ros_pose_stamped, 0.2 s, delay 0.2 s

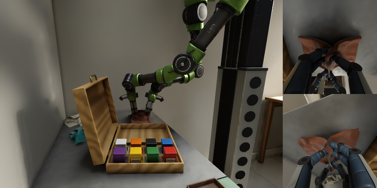R 411 -138 52, 31 3 -95, -2 100 3, 0, tips 0 -7 144, 12 8 145, -12 7 145. L 493 -137 54, -15 3 -99, 1 -100 -3, 0, tips 0 6 143, 12 -8 145, -12 -9 145. Base. Camera 529 827 399, -8 -97 -22, -100 9 0
right_pose: {position: {x: 0.4111, y: -0.1384, z: 0.0522}, orientation: {x: -0.005, y: 0.988, z: 0.016, w: 0.156}}
right_gripper: {position: 0.0000}
right_thumb: {thumb_x: 0.0000, thumb_y: -0.0073, thumb_z: 0.1436}
right_index: {index_x: 0.0115, index_y: 0.0080, index_z: 0.1450}
right_middle: {middle_x: -0.0115, middle_y: 0.0070, middle_z: 0.1453}
left_pose: {position: {x: 0.4932, y: -0.1372, z: 0.0538}, orientation: {x: -0.997, y: -0.004, z: 0.074, w: 0.015}}
left_gripper: {position: 0.0000}
left_thumb: {thumb_x: 0.0000, thumb_y: 0.0065, thumb_z: 0.1428}
left_index: {index_x: 0.0115, index_y: -0.0083, index_z: 0.1452}
left_middle: {middle_x: -0.0115, middle_y: -0.0086, middle_z: 0.1454}
base: {forward: 0.0000, left: 0.0000, turn_left: 0.000}

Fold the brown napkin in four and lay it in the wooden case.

right_pose: {position: {x: 0.4182, y: -0.1482, z: 0.0924}, orientation: {x: -0.050, y: 0.987, z: -0.008, w: 0.156}}
right_thumb: {thumb_x: 0.0000, thumb_y: -0.0040, thumb_z: 0.1422}
right_index: {index_x: 0.0115, index_y: 0.0057, index_z: 0.1448}
right_middle: {middle_x: -0.0115, middle_y: 0.0044, middle_z: 0.1440}
left_pose: {position: {x: 0.5026, y: -0.1392, z: 0.0946}, orientation: {x: -0.995, y: -0.055, z: 0.081, w: -0.018}}
left_thumb: {thumb_x: 0.0000, thumb_y: 0.0045, thumb_z: 0.1428}
left_index: {index_x: 0.0115, index_y: -0.0063, index_z: 0.1443}
left_middle: {middle_x: -0.0115, middle_y: -0.0065, middle_z: 0.1443}
base: {forward: 0.0000, left: 0.0001, turn_left: 0.000}
